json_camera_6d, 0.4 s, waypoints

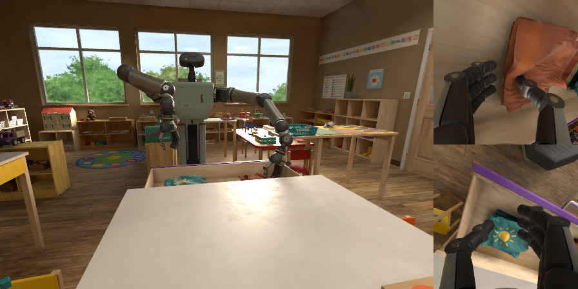R -269 11 1182, -2 97 23, 75 -14 64, 37, tips 0 -28 145, 23 27 147, 0 27 147, -23 27 147. L 299 187 1203, -40 92 4, -82 -34 -45, 30, tips 0 25 145, 23 -23 147, 0 -23 147, -23 -23 147. Base. Camera 1167, 0 -97 -23
{"right": {"position": [-0.269, 0.011, 1.182], "rotation": [-0.657, -0.185, 0.731, 0.754, -0.142, 0.641], "gripper": 0.037, "thumb": [0.000, -0.028, 0.145], "index": [0.023, 0.027, 0.147], "middle": [0.000, 0.027, 0.147], "ring": [-0.023, 0.027, 0.147]}, "left": {"position": [0.299, 0.187, 1.203], "rotation": [0.401, 0.215, -0.890, -0.824, -0.339, -0.453], "gripper": 0.030, "thumb": [0.000, 0.025, 0.145], "index": [0.023, -0.023, 0.147], "middle": [0.000, -0.023, 0.147], "ring": [-0.023, -0.023, 0.147]}, "base": [0.000, 0.000, 0.000]}

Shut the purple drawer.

{"right": {"position": [-0.268, 0.011, 1.183], "rotation": [-0.657, -0.185, 0.731, 0.754, -0.143, 0.641], "gripper": 0.038, "thumb": [0.000, -0.028, 0.145], "index": [0.023, 0.027, 0.147], "middle": [0.000, 0.027, 0.147], "ring": [-0.023, 0.026, 0.147]}, "left": {"position": [0.299, 0.184, 1.202], "rotation": [0.401, 0.215, -0.891, -0.826, -0.336, -0.453], "gripper": 0.037, "thumb": [0.000, 0.028, 0.145], "index": [0.023, -0.026, 0.147], "middle": [0.000, -0.026, 0.146], "ring": [-0.023, -0.026, 0.147]}, "base": [0.000, 0.000, 0.000]}
